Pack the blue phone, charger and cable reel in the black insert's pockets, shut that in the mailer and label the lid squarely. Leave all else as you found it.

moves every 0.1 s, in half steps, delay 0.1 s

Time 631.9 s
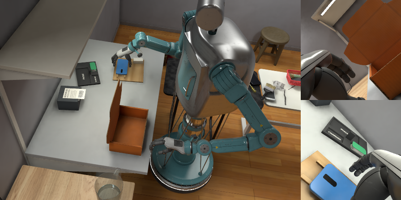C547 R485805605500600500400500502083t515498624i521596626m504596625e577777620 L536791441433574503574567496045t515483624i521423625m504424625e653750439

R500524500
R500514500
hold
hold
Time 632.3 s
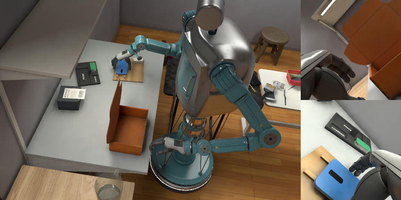C547 R485810605500600500400500502083t515498624i521596626m504596625e578778619 L536791441433574503574567496045t515483624i521423625m504424625e653750439

hold
Rt500506500i500496500m500494500
Rt500511500i500490500m500489500
Rt500512500i500490500m500488500
Rt500504500i500491500m500495500
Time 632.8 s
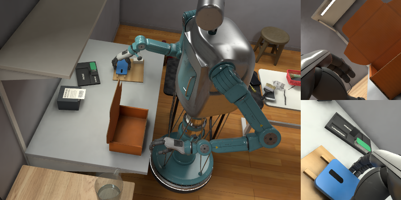C547 R485811605500600500400500502069t515505624i521589626m504588625e579778619 L536791441433574503574567496045t515483624i521423625m504424625e653750439

Rt500501500i500502500m500499500
Rt500512500i500496500m500497500
Rt501524498i499489499m500493499
Rt502531496i499482498m500490498
Ri499482499m500489498
Rt502531495i500480498m500487498
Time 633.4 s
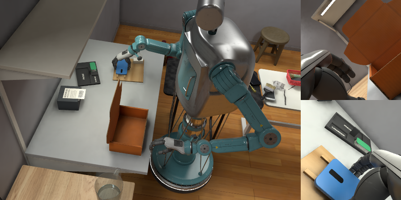C547 R485811605500600500400500502064t515508624i521587625m504587625e579778619 L536791441433574503574567496045t515483624i521423625m504424625e653750439

hold
Rt501530495
hold
R500494500t501528496i499482499m500488499
R500472500t501526497i499484499m500489499
R498444498t501525497i500485499
R491422496t501524497m500490498
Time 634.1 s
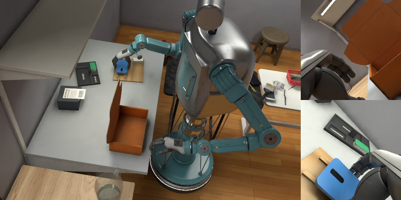C547 R485807605500600500400500502064t515508624i521587625m504587626e578778619 L536791441433574503574567496045t515483624i521423625m504424625e653750439

R480416490500498498500i500486499
R448436478498492498500t501523498
R419464464496488499500
R401486457496486499500
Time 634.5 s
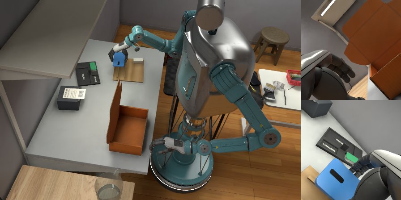C547 R478793601500600499400500498064t515507624i521586625m504587625e567776621 L536791441433574503574567496045t515483624i521423625m504424625e653750439

R397494456496486499500t501525497
R395498457494486499500t501528496i500485499
R394500455494486499500t501529496i500484499m501489499
R396500454496486501500
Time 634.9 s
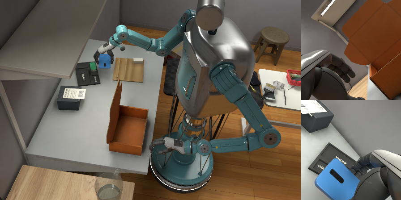C547 R456792592502600495401502488064t515507624i521586625m504587625e546772616 L536791441433574503574567496045t515483624i521423625m504424625e653750439

R396500454496486501500t501528496i499484499
R396500454494484501500m500489498
R403502457494486501500
R428512466496490503500t501526497
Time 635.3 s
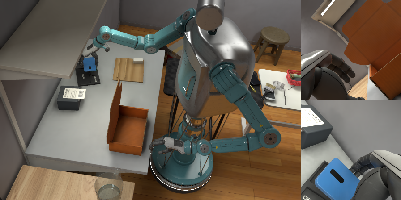C547 R435792583504600492403502477064t515508624i521586625m505587626e527762607 L536791441433574503574567496045t515483624i521423625m504424625e653750439

R455520479498494502500
R478516490t501525497i500485499m500490498
Rt501524497i500486499
hold
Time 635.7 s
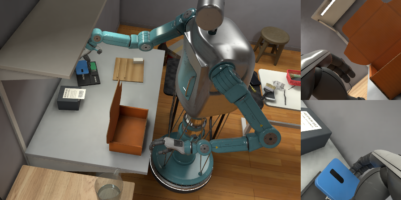C547 R426795579504600491403502474064t515507624i521586625m504587625e518754602 L535791441433574503574567496045t515483624i521423625m504424625e653750439

Rm500490499
hold
R500510498
R500526498502498500500
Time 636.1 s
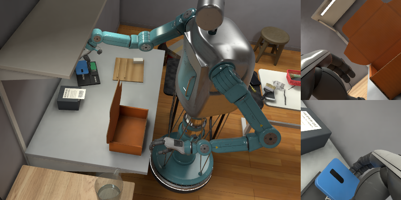C547 R426795579503600491403501474064t515507624i521586625m504587625e518754602 L536791441433574503574567496045t515483624i521423625m504424625e653750439

R502540500506498501500
R502546500506500501500
R502542500506500501500
R500532500
